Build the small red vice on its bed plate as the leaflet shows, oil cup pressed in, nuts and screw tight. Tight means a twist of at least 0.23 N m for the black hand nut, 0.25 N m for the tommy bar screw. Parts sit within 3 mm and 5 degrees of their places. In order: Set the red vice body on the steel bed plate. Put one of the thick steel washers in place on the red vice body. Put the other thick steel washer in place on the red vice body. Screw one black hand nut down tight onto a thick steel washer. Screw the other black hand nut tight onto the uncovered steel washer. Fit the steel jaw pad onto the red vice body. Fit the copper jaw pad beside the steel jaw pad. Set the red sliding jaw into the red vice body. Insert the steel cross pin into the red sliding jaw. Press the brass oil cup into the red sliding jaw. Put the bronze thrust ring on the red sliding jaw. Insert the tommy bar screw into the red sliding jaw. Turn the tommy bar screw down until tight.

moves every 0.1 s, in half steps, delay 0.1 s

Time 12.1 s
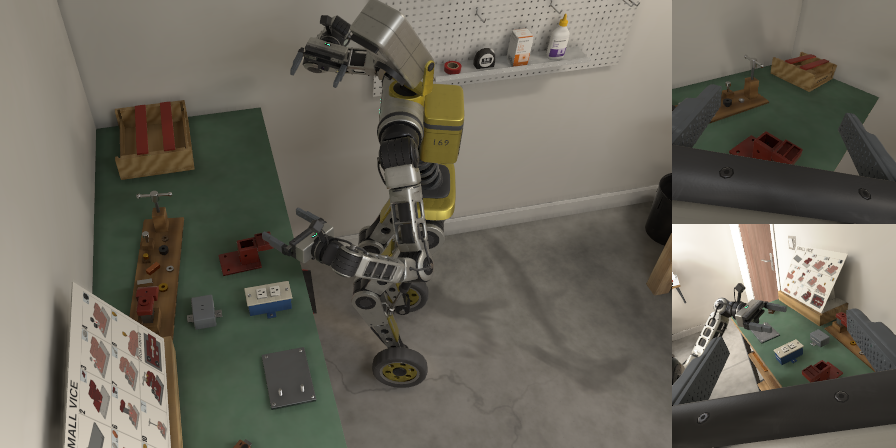C546 R484766646470513405405487528110e484811745 L465815560424507565566504575110e553855559

hold
B500500504
B500500513
B499500526
R500500498 L500500498 B498500539
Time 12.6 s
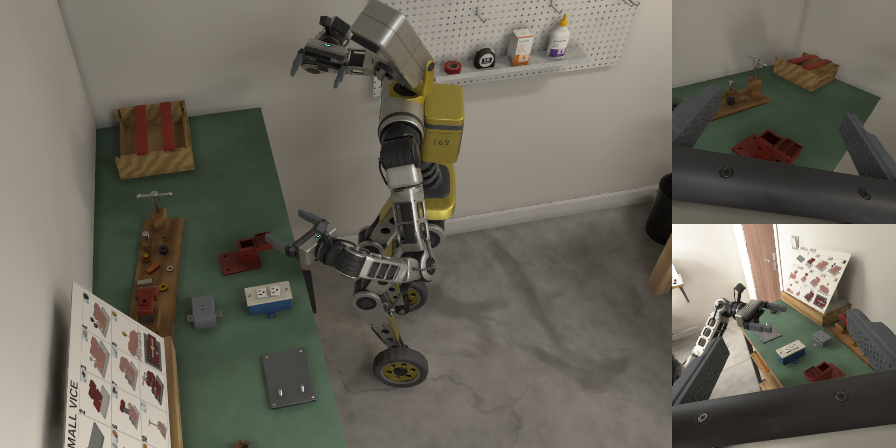C546 R485766644473513405404487526110e482811743 L468815558423507563563504577110e555855559

L502500498 B498500550
L502500498 B498500560
B498500567
B497500572
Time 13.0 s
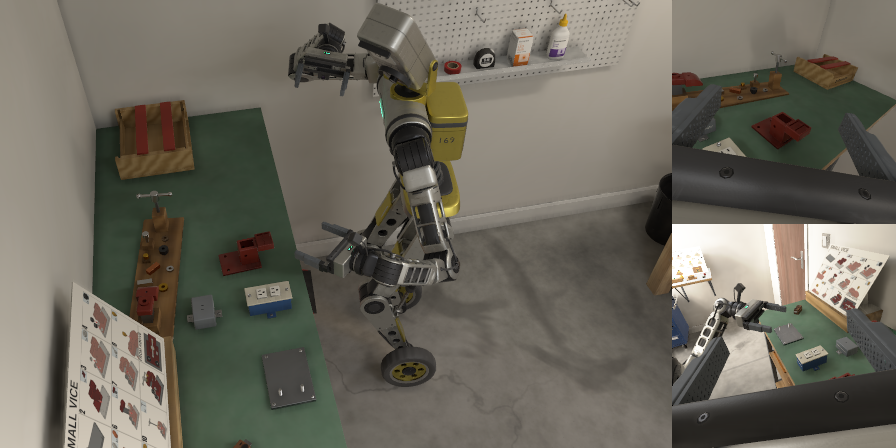C546 R490766630491513401401487507110e469811726 L490815542412507547548504588110e576855560

L502500498 B497500574
B497500574
R500500500 L500500500 B498499571
B498499567
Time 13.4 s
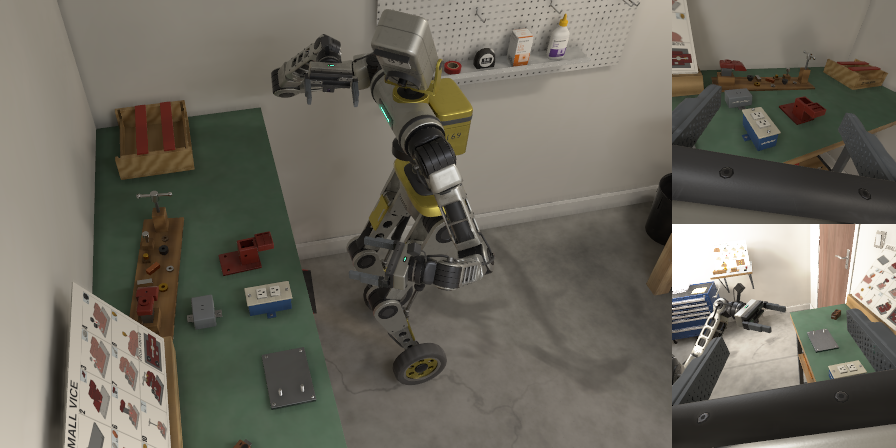C546 R499766617511513401402487487110e460811710 L516815531405507529529504595110e594855564

B498500560
B498500551
L498500500 B498500540
B499500528
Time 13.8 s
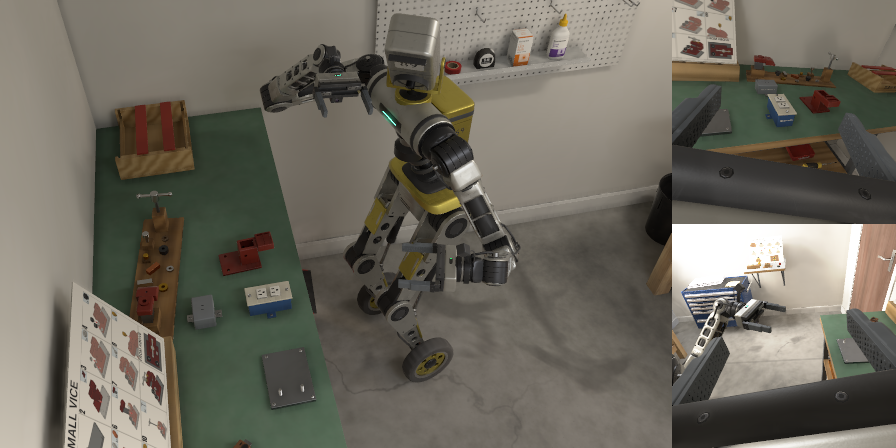C546 R508766607528513405405487471110e453811691 L541816525401507512512504599110e613855572

L498500502 B500500514
R498500502 L496500501
hold
hold
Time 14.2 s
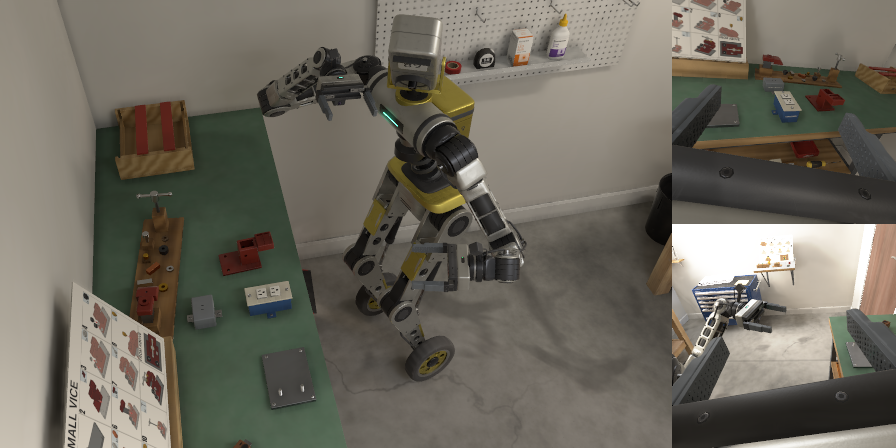C546 R510766606531513406406487467110e452811685 L545815525401507508509504600110e617855575

hold
hold
hold
R478518485503510496465
R455538469507522495500
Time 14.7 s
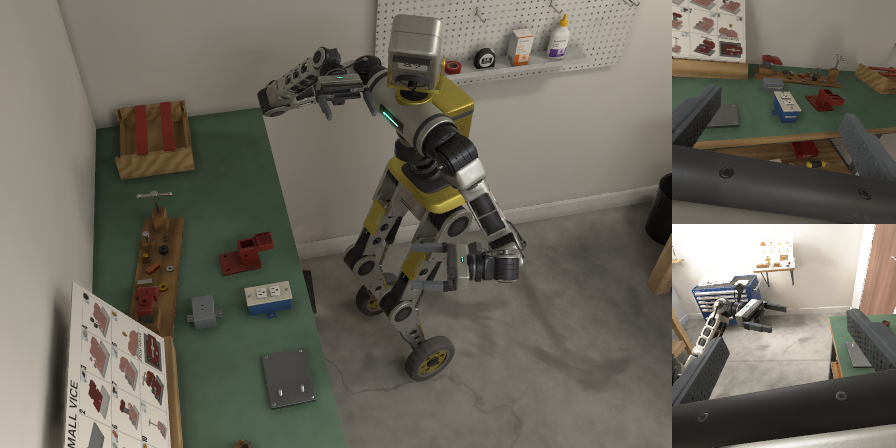C546 R508767605529513405405488470101e452812686 L545815525401507508509504600110e617855575

R441550458509530494500
R435556456510532492500
R433560458510534490500
R433560460510536490500
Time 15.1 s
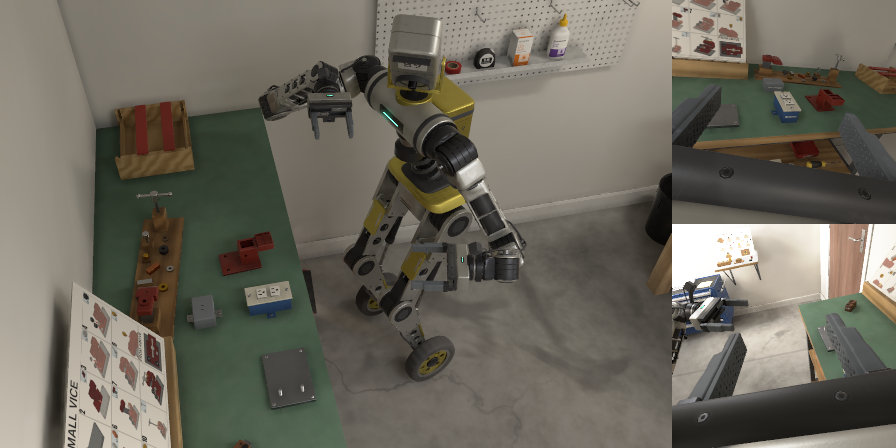C546 R497778596510519402401494489075e453816686 L545815525401507508509504600110e617855575

R436560463510536492500
R439560467512534492500
R440560472512534490500
R442560474510534490500
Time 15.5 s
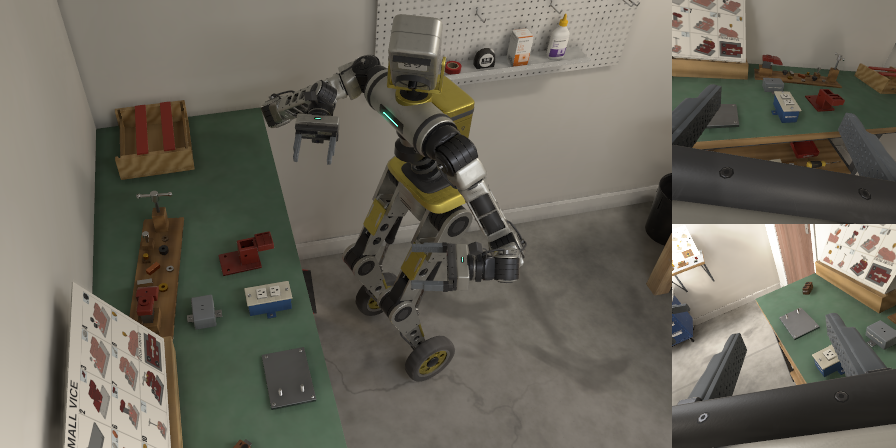C546 R481793588483528406402502519075e455822684 L545815525401507508509504600110e617855575

R444560476510534492500
R445562479512536492500
R446562483512536492500
R450562486510534492500
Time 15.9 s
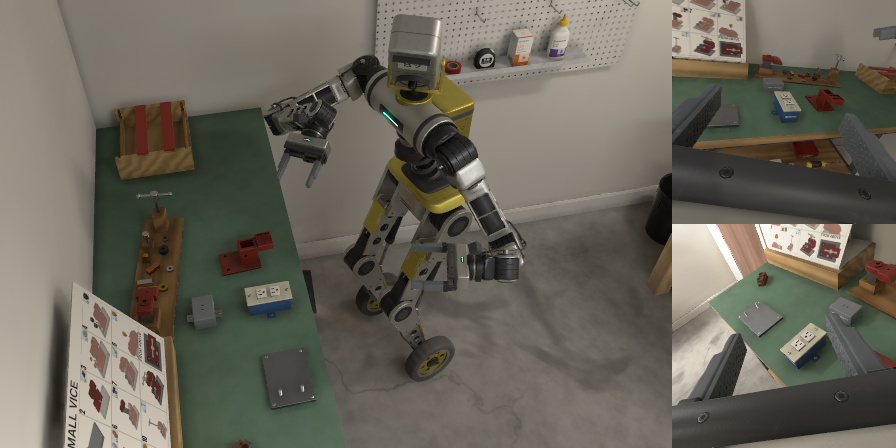C546 R470804583464536414409505541075e457825681 L545815525401507508509504600110e617855575

R451562490510534490500e509506484
R453562492512534490500e498486487
R454562495512534492500e492470488
R457562500510534492500e495470487
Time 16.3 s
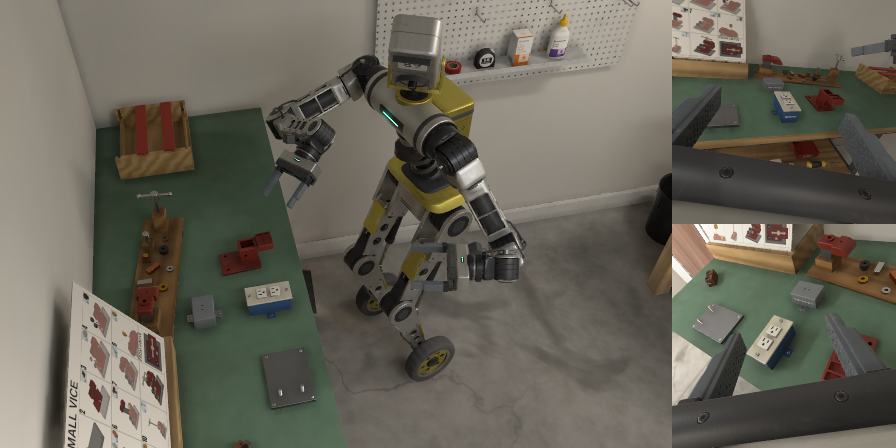C546 R458820581444547432425507566075e458824676 L545815525401507508509504600110e617855575

R459562502510534490500e497468483
R460564504512534490500e498466481
R464564507512534492500e500470478
R465564511510534492500e505476475
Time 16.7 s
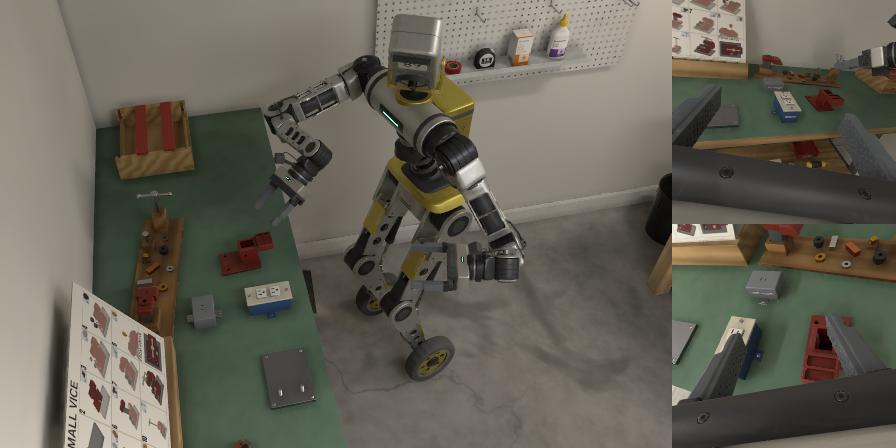C546 R450832581433555450443505582075e458819674 L545815525401507508509504600110e617855575

R467564514510534490500e507478475
R470564516510534490500e510480471
R479558514507526493500e509484475
R486546509507518495500e507490483
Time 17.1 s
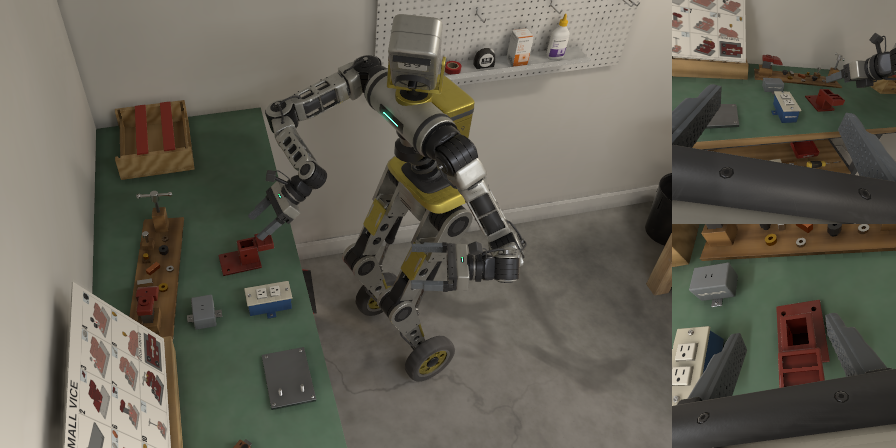C546 R443846584427562472466502594075e459814668 L545815525401507508509504600110e617855575

R491524506505510497500e504492491
hold
hold
hold
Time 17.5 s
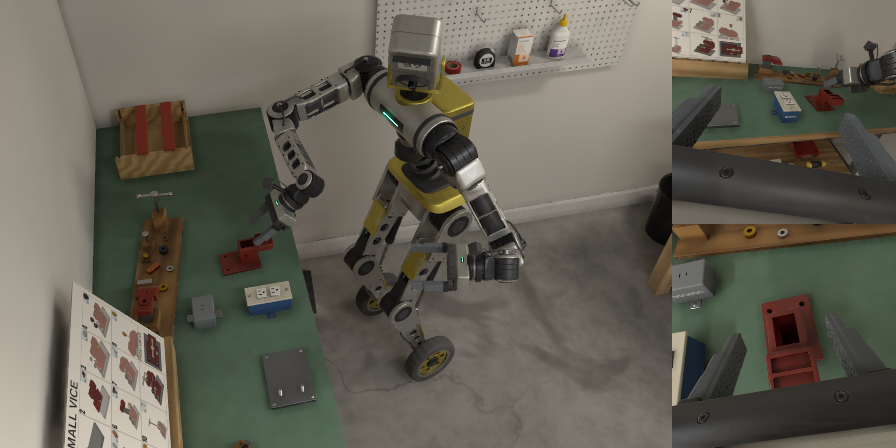C546 R442851585426564478472500596075e460812666 L545815525401507508509504600110e617855575

R489516496e500498500
R477534491e500492498
R476538489e503500496
R477534491498498500500e502508498
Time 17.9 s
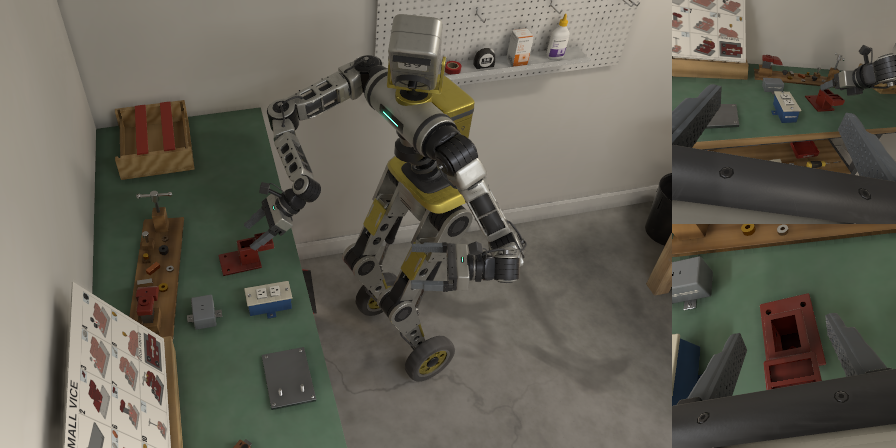C546 R438857584426564478472500596075e461812665 L545815525401507508509504600110e617855575

R483530494e500500498
R484524497e501492494
R493512496
hold
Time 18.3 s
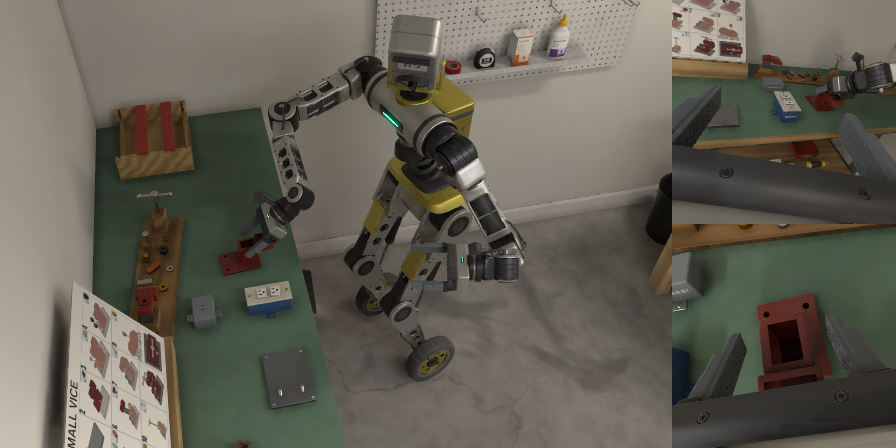C546 R435862583427564478471500596075e461812665 L545815525401507508509504600110e617855575

hold
R500502500500500500460
R500502500500500500460
R500500500500500500460
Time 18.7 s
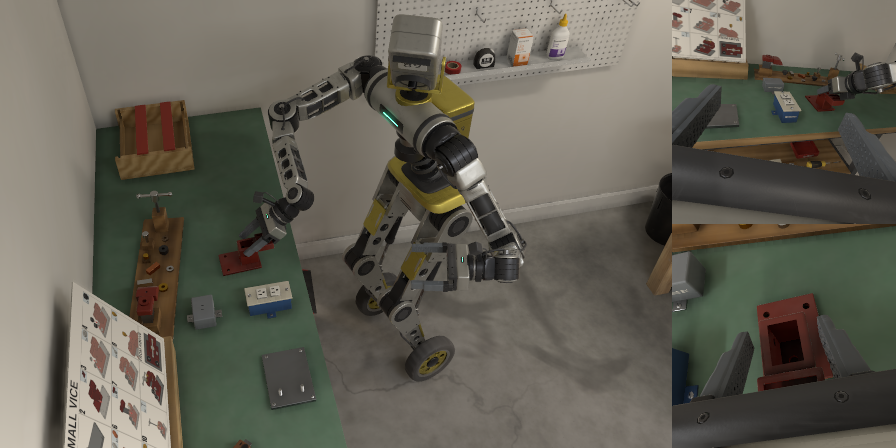C546 R435862583427564477471501596046e461812665 L545815525401507508509504600110e617855575

R500500500500500500490
R502494500500500500490
R500470508500500500490
R498440520
R492408539500504502500
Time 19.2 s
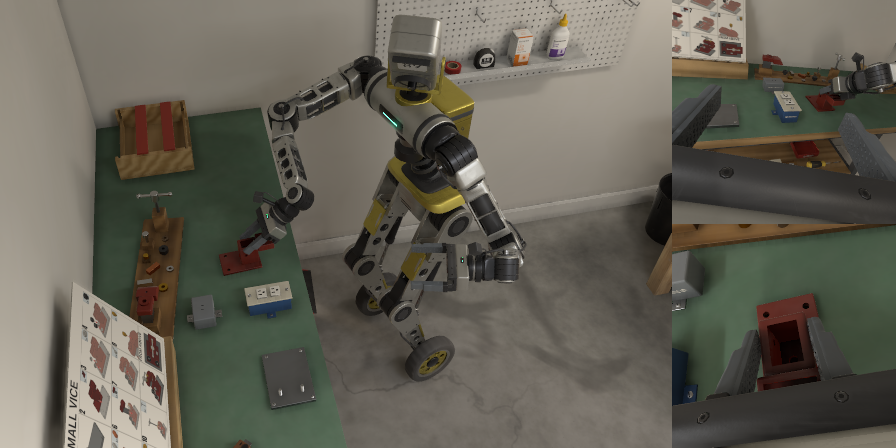C546 R435860584428565478471500596044e459809667 L545816525401507508509504600110e617855575

R495392556
R494394568497504504500
R492400572497504504500
R491408574499504504500
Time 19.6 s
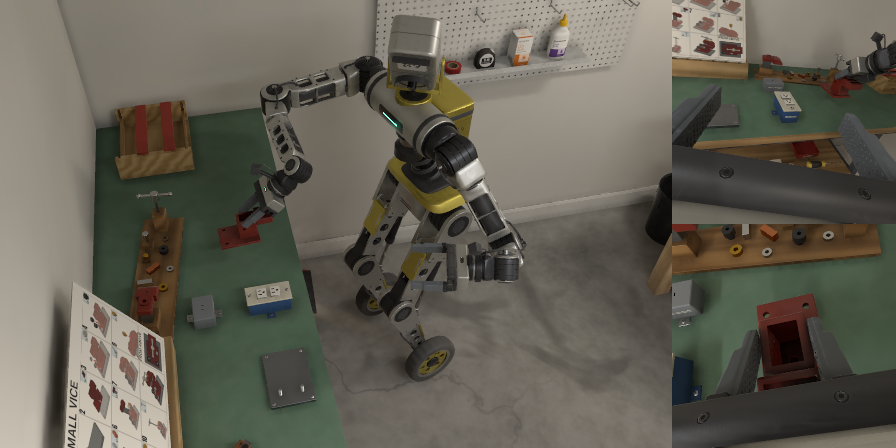C546 R434843595427566479473500596044e454802676 L545815525401507509509504600110e617855575

R491408576497504504500e485450566
R490410578497506504500
R490410580
R492412580499504504500
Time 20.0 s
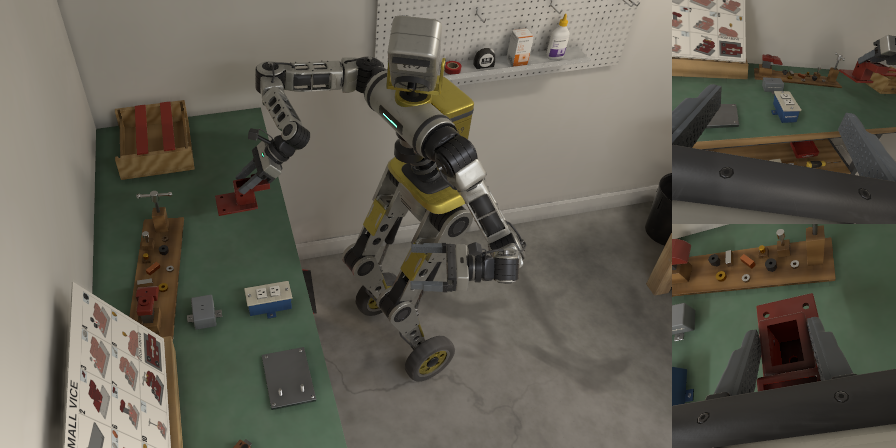C546 R432827611427566482476500597044e450793690 L545816525401507509509504600110e617855575

R492418580497506504500
R493436566
R494456550
R499472526499502504500
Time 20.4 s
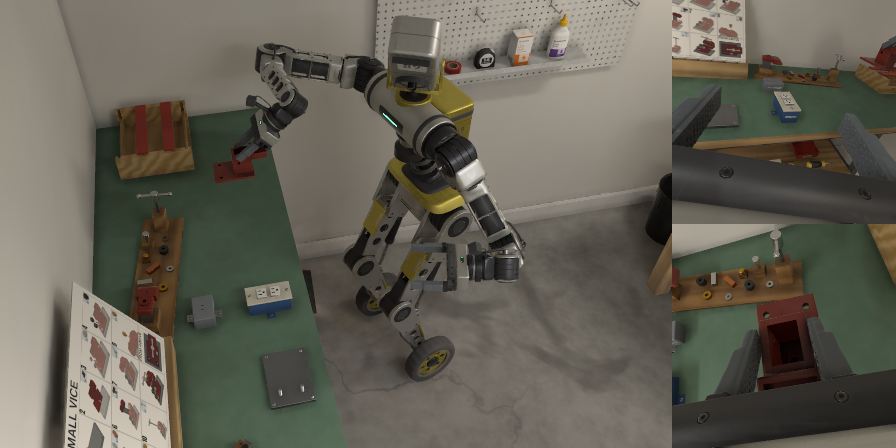C546 R430813628426566483478500598044e450787705 L545815525401507509509504600110e617855575

hold
hold
R502490500
R502490502
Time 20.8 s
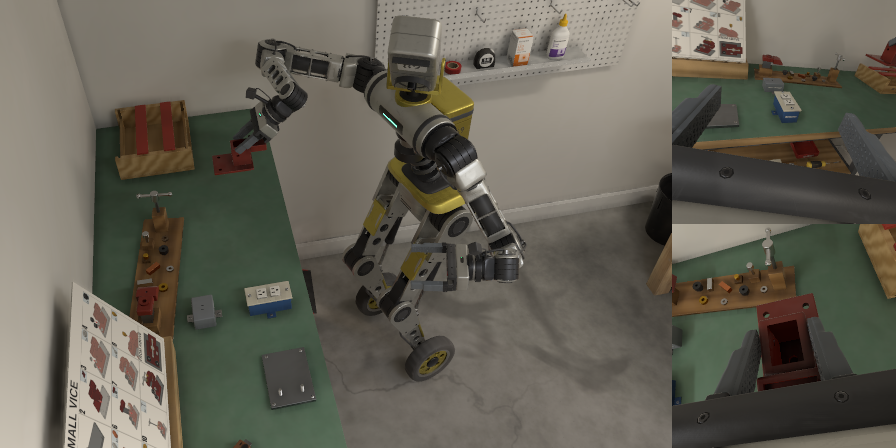C546 R430811631426565484479500598044e450787708 L545815525401507508509504600110e617855575

hold
R504488503
hold
hold
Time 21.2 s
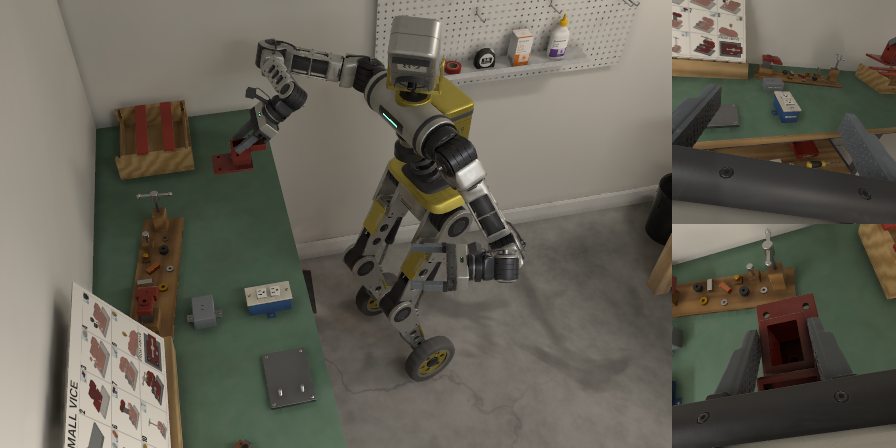C546 R430810631425565484479500598044e450787708 L545815525401507508509504600110e617855575

hold
hold
B500500504
B500500513
B500500523
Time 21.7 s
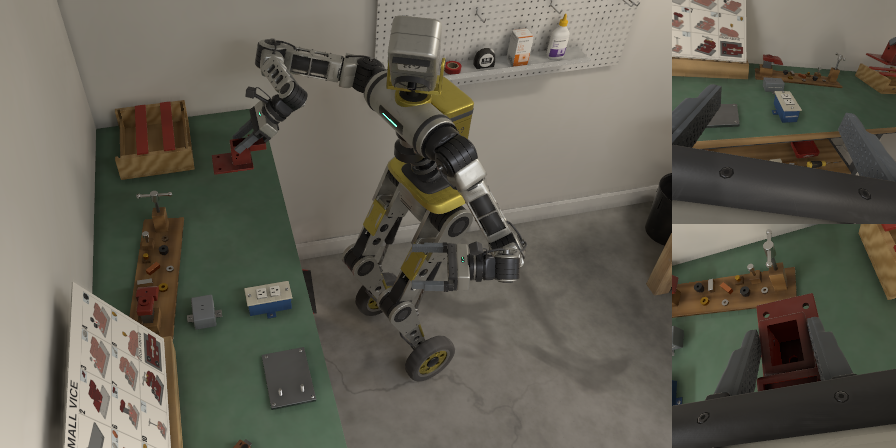C546 R430810630426565483478500598044e450786708 L546815525401507508508504600110e618855575

B500500531
R504492499 L504500501 B500500539
R504492499 L504500501 B500500548
B500500555
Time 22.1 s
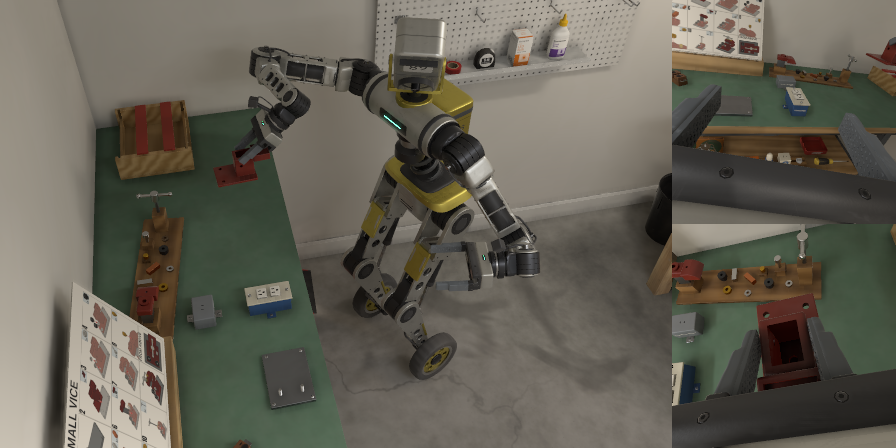C546 R434810617428565476468500595044e446786698 L560815524400507497497504600110e625855580

B500500561
R504490501 L504500501 B500500567
B500500572
B500500575
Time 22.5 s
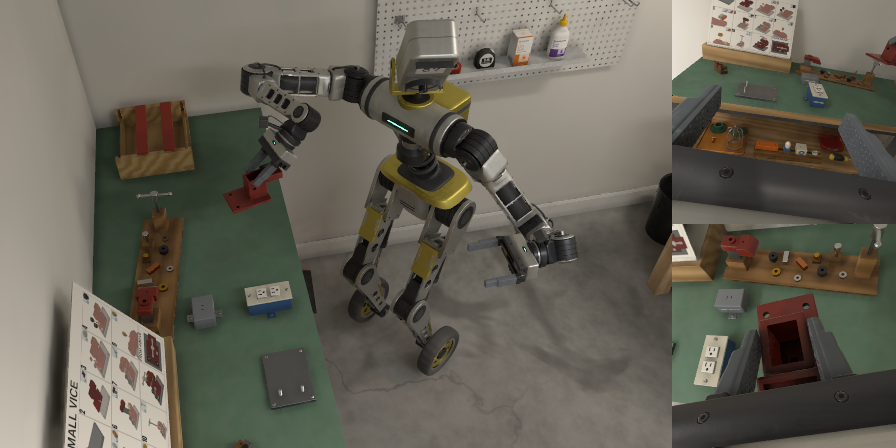C546 R447810589435565460448500585044e441786668 L591816527403507475475504597110e643855598

R506492501 B500500578
B500500580
B500500581
B500500580
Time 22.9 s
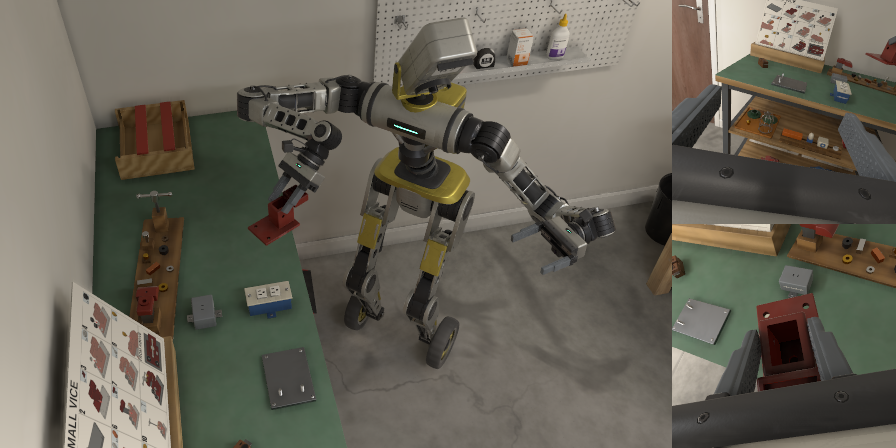C546 R466810566445565447431500572044e442786646 L619816536411507455455504589110e653855614

B500500578
B500500576
R501492504 B500500572
B500500568
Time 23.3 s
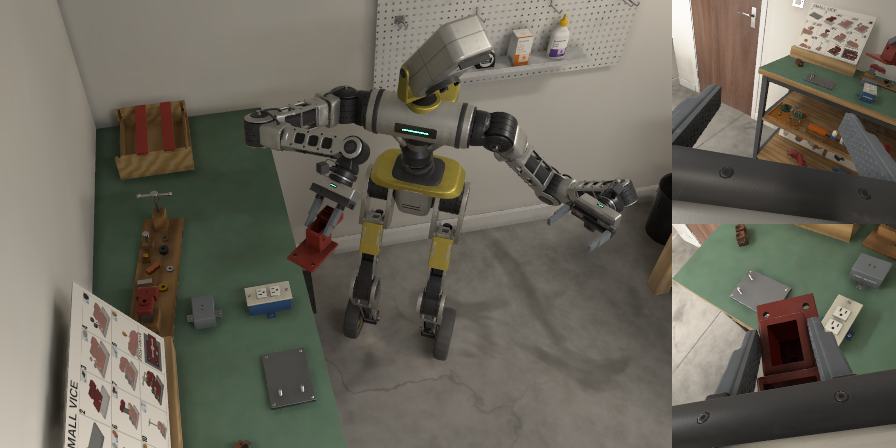C546 R494810544461565435415500552044e452786612 L650816556426507433434504575110e663855643

B500500562
B500500556
B500500549
R499492504 L500498500 B500500541
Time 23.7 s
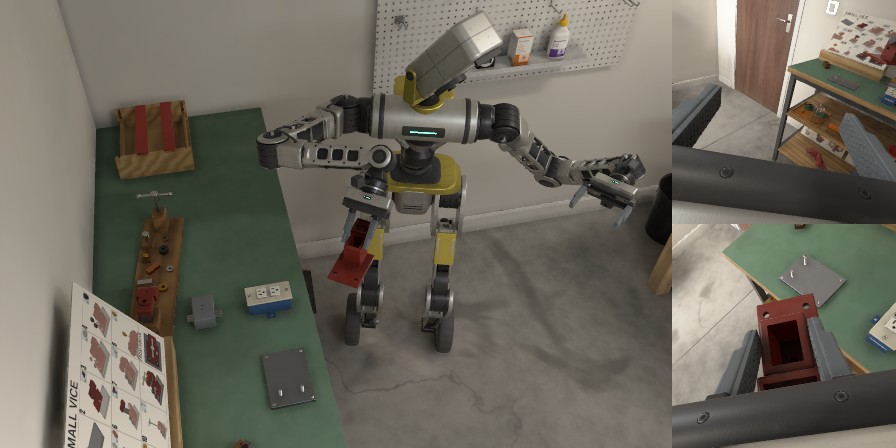C546 R516810534473565429407500536044e463786593 L668816573438507421422504562110e665855661

B500500532
B500500524
R499492504 B500500515
L498500500
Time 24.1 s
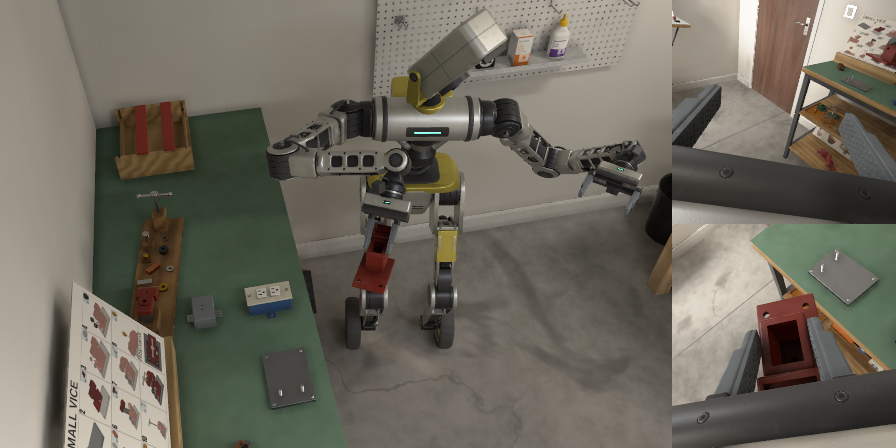C546 R525810531478565427404500529044e467786587 L674815580444507417417504556110e665855667

B506500501
R499492504 B516500500
B528500500
B538500500
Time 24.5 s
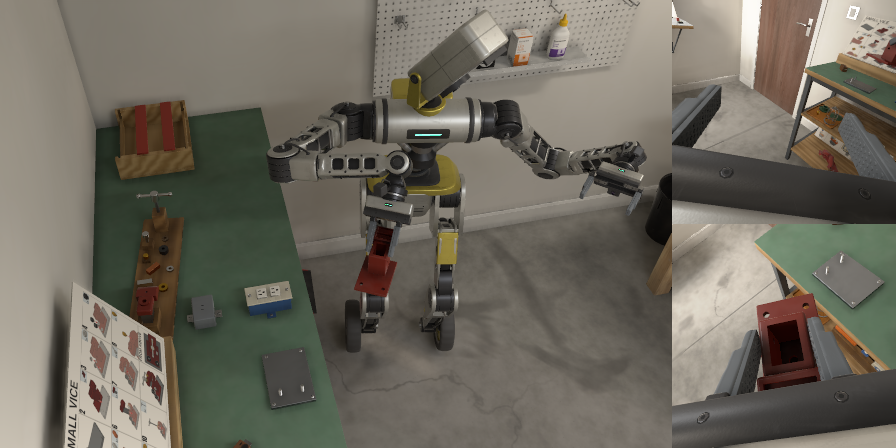C546 R526810525478565427404500529044e468786580 L674815575445507417417504555110e665855662

B547500500
B555500500
B560500500
B564500500
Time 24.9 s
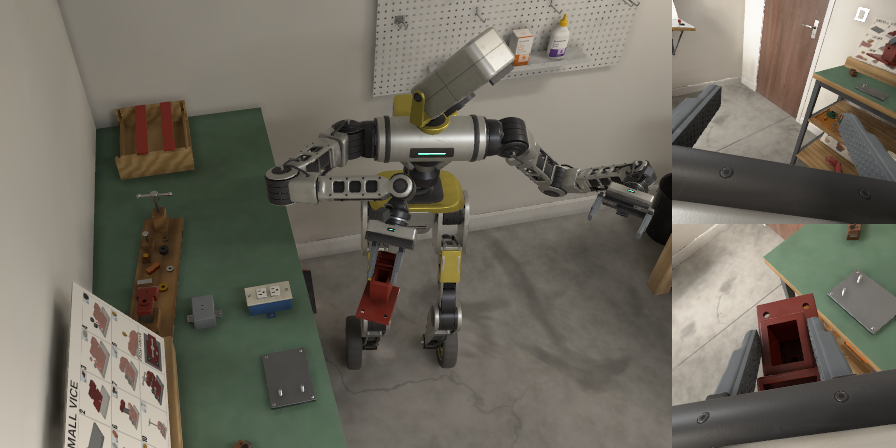C546 R526810505478565427404500529044e468786563 L675815555445507417417504555110e666855646

B565500500
B565500500
B562500500
B558500500
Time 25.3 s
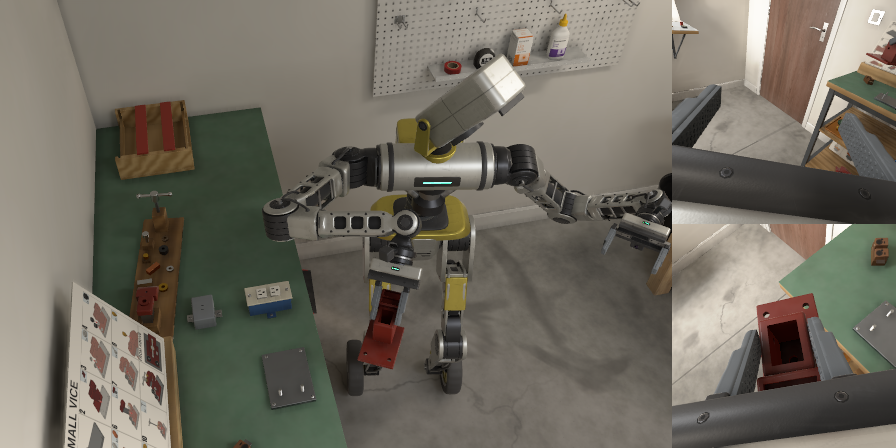C546 R527810473478565427404500529044e469786528 L676816522445507417417504556110e667855610

B551500500
B543500500
B534500500
B524500500
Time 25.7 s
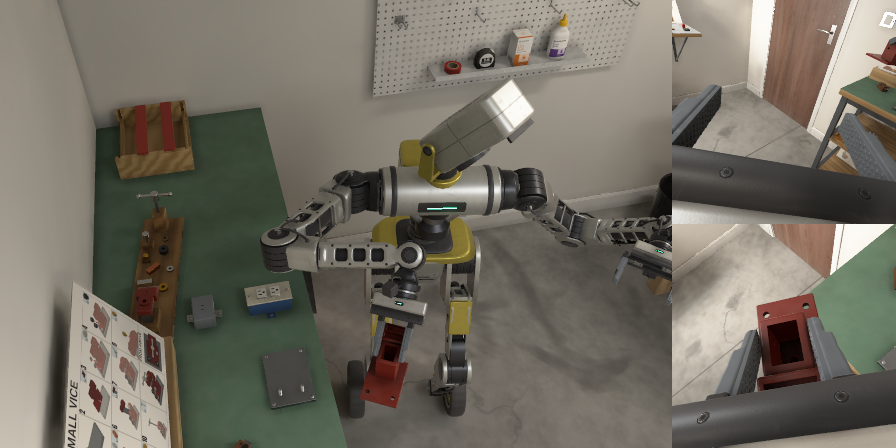C546 R527810453478565427404500529044e470786508 L676816503445507417417504556110e667855591

B513500500
B503500497
B499500488
B499500474
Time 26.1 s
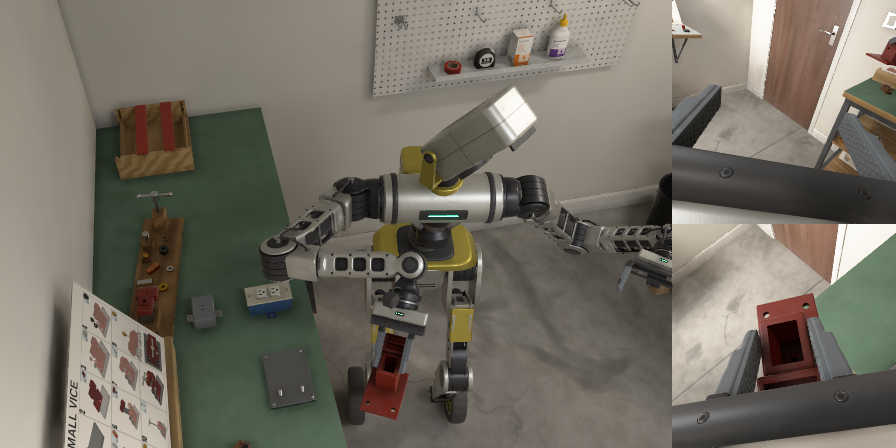C546 R526810451477565427405500530044e469786507 L675815498444507418418504557110e668855586

R497492504 L498500500 B500500460
B501500449
B501500440
R499492504 B500500433
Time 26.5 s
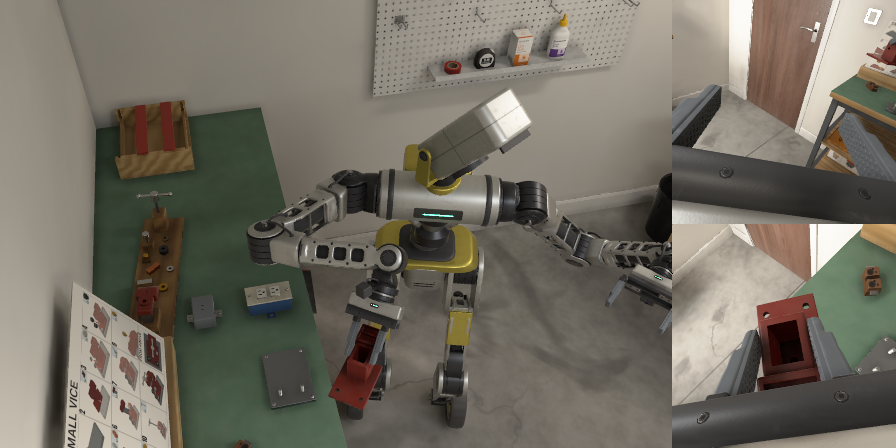C546 R510810456468565431409500542044e462786517 L664815485434507425425504566110e668855576

L500500500 B500500428
B500500426
B500500427
B500500430
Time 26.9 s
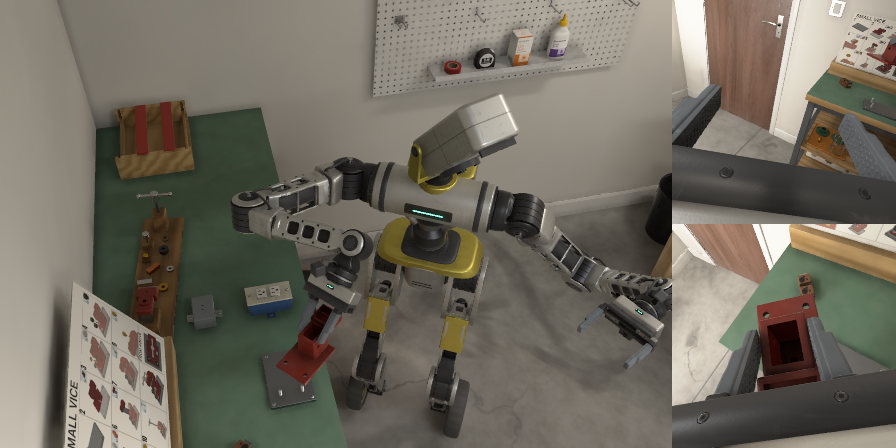C546 R483810472454565439420500561044e450787541 L640816465419507442442504581110e664855554

L502498502 B500500436
B500500444
B500500454
R506492501 L504500503 B500500466
